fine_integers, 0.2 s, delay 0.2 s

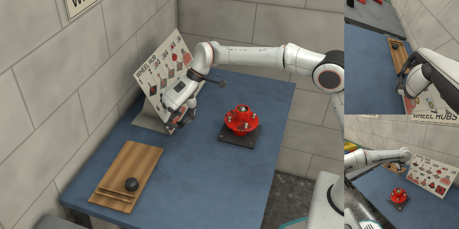R 707 58 121, 1 1 -100, 55 83 1, 10, tips 25 44 154, 25 86 157, 9 64 89, -15 60 80, -31 60 72. Base. Camera 263 965 1015, 36 -68 -64, -90 -44 -3
70682,5811,12134,9086,29987,122,1001,2465,4357,15437,2528,8604,15663,926,6373,8886,-1450,5958,7975,-3124,5958,7239,0,0,0

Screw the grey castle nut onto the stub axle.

63603,-867,15333,5263,31057,134,0,2549,5081,15187,2643,7917,15381,929,6401,8854,-1450,6158,7875,-3072,5964,7224,-2,-4,-1
